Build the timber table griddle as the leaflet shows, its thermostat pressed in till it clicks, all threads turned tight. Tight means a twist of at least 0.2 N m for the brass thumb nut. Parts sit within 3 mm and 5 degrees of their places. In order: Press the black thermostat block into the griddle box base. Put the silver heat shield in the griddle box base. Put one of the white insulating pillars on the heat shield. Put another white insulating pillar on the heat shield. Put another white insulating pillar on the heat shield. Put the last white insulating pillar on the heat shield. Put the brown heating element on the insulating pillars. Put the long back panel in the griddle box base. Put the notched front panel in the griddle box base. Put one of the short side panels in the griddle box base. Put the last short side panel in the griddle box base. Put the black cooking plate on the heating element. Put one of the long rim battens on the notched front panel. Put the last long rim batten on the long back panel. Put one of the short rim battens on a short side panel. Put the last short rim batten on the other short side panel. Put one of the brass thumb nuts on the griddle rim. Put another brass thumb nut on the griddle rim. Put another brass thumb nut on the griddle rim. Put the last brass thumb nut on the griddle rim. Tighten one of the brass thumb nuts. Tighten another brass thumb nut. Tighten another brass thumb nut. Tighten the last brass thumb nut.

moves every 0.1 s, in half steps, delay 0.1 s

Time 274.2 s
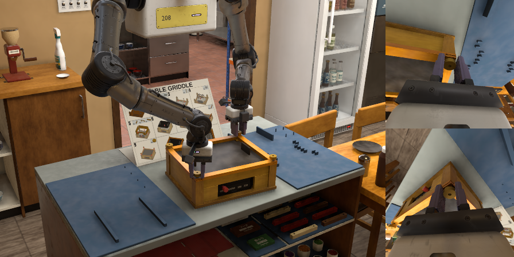C522 R505683590500600500401500517025e438592572 L546682676500600501594500535024e558626756

R500502500500612500500 L500500500500606500500
R500502500500614500500 L497500499500604500500
R500502500500614500500 L497500499500604500500
R500502500500614500500e482528523 L497500499500604500500
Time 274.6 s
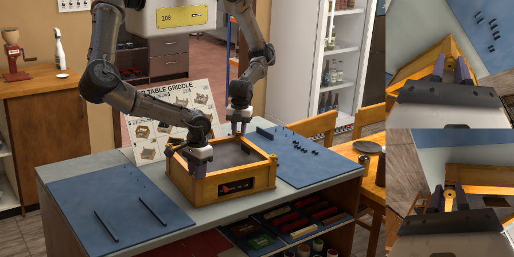C522 R505683590500600500446500584025e433599577 L546682676500600500591500460024e576622751

R500502500499614498500 L497500499501604502500
R500502500499612498500 L496500501501604502500
R500502500500612500500 L496500501500604500500
R499502498500614500500e488530527 L496500501500604500500
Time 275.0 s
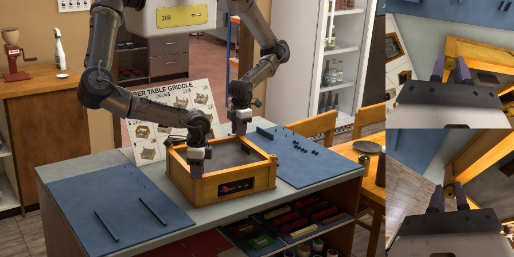C522 R505683590500600500525500597025e430605582 L547683676500600500538500407024e588617743

R499502498500614500500 L496500501503604501500
R499502498500612500500 L496500501503604501500
R499502498500614500500 L497500503501604502500
R499502498500614500500e492530534 L499500503500604500500
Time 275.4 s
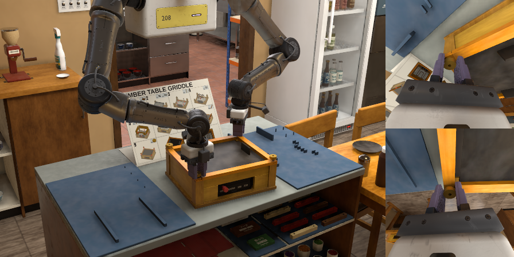C522 R505683590500600500589500546025e427612588 L546683676500600500463500407024e597613735

R499502498499614498500 L499500503500604500500
R499502498500614500500 L499500503500604500500
R499502498500614500500 L499500503502604499500
R499502498498612501500e499530542 L499500503502604499500
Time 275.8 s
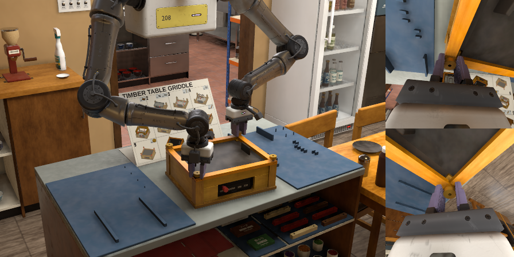C522 R505683590500600501594500465025e425619596 L546683676500600500409500459023e603609727

R497502499498612501500 L499500503502604499500
R497502499500612500500 L499502503502604499500
R497502499500606500512e505528547 L499502503502598499513
R497502499500566500500 L499500503502560499500
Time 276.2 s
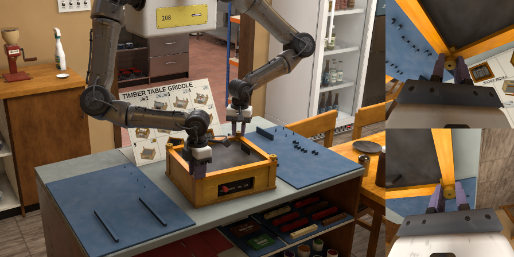C522 R505683590500600500539500408025e426626607 L546683676500600500406500533023e608605719

hold
hold
hold
R501500502500498500500
